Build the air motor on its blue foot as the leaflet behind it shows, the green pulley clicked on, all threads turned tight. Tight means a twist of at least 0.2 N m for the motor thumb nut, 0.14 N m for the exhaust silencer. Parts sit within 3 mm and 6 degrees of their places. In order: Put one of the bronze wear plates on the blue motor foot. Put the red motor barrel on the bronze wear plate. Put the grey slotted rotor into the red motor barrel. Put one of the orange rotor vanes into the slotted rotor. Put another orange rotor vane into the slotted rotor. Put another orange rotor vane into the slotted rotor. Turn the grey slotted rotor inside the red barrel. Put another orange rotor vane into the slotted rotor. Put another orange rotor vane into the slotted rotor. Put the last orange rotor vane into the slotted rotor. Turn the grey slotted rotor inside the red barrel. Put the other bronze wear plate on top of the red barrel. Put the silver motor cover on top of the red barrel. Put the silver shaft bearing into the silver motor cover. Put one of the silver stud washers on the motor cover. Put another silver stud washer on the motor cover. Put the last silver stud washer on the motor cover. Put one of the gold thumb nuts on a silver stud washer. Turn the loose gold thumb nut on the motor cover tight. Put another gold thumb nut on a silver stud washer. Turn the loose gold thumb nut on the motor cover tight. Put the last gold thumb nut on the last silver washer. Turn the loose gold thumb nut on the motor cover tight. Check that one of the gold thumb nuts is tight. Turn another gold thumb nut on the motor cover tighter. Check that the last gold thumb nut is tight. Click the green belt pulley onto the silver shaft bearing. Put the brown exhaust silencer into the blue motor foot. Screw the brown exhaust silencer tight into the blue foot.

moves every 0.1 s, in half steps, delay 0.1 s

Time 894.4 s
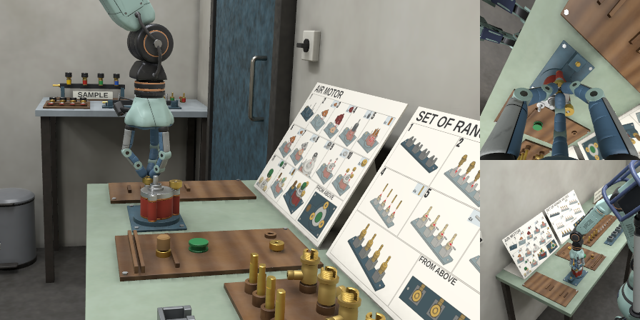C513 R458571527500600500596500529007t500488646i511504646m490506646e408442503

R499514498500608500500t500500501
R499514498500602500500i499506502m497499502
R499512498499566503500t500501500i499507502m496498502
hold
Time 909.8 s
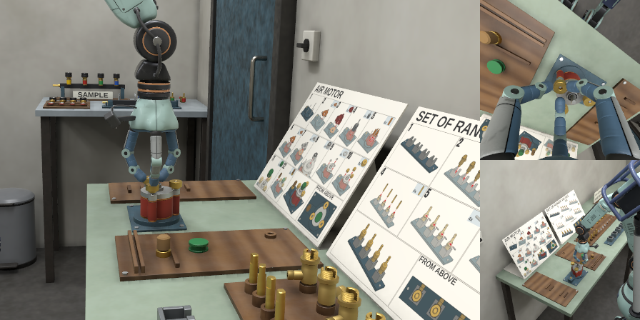C513 R462569510500600500467500594026t500478646i518510645m482510645e408441497

R500498500500480500500m497501501
R500500500i502501501
hold
Rt500505500i496498500m505497500
Rt500511500i490494500m510494500
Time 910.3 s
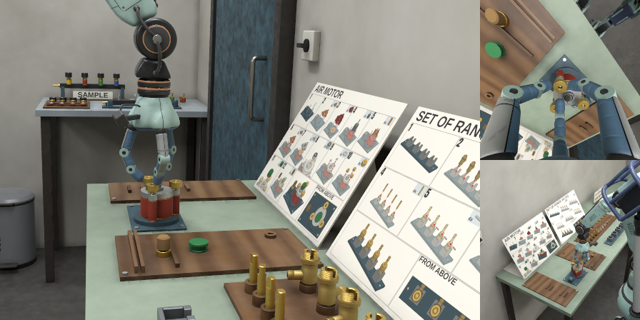C513 R462568510500600500451500587032t500476646i521512646m479512646e407441497

Rt500511500i490494500
Rt500507497i490494495m510495495
Rt500503500i497498500m503499500
Rt500508496i489494494m511494494
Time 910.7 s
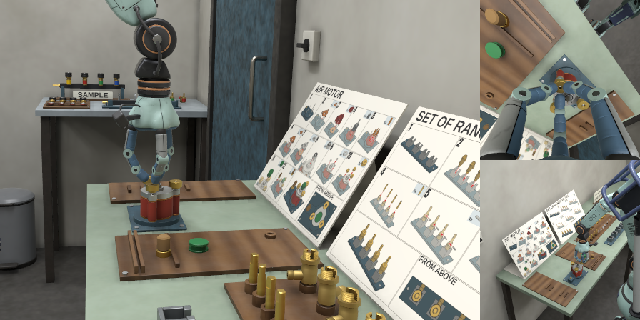C513 R462568510500600500452500588009t500487646i511506646m489506646e407441497

Rt500517491i480488486m521488486
Rt500502500i497498499m503498499
R501500502500494500500t500502499i496498498m504498498
R501502502500460500500t500496502i503503502m497502502
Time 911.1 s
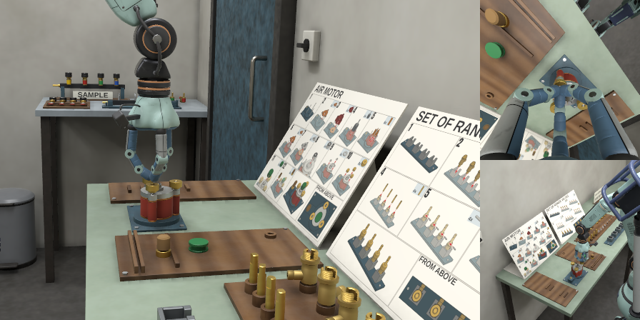C513 R462568510500600500452500588000t500492644i506503643m494503643e407441497

R499504503500422500500t500497502i504503503m495503503
R498504501500404500500m496503502
R500504500500402500500
R500502500500404500500
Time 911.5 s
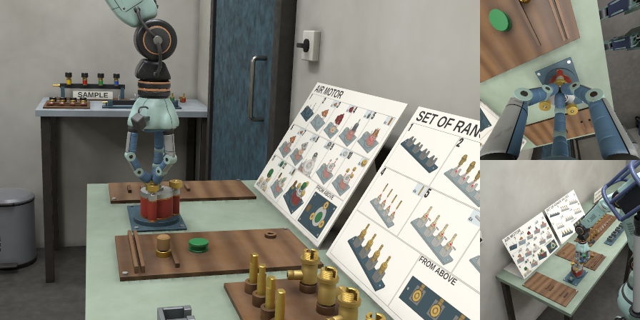C513 R462569510500600500416500554007t500488646i510505646m490505646e408441497

R500502500500408500500
R500508500500442500500
R500512500500488500500
R500512500500544500500
